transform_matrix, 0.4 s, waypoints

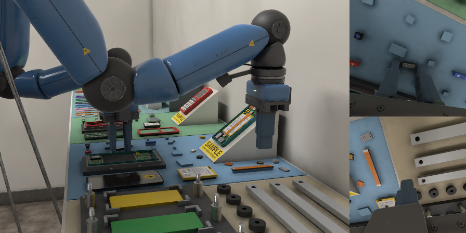R 569 -199 89, 0 0 -100, 0 -100 0, 0. L 304 114 9, 0 0 -100, 97 23 0, 31. Base. Camera 224 -891 314, 22 95 -22, 97 -23 0
right matrix: 1.000 0.000 -0.002 0.569 0.000 -1.000 -0.001 -0.199 -0.002 0.001 -1.000 0.089; gripper: 0.000
left matrix: -0.228 0.974 -0.002 0.304 0.974 0.228 -0.003 0.114 -0.002 -0.003 -1.000 0.009; gripper: 0.031
base: 0.000 0.000 0.000

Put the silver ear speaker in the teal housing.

right matrix: 1.000 0.000 0.000 0.569 0.000 -1.000 0.000 -0.199 0.000 0.000 -1.000 0.090
left matrix: -0.229 0.974 -0.002 0.304 0.974 0.229 -0.003 0.114 -0.002 -0.002 -1.000 0.009; gripper: 0.000
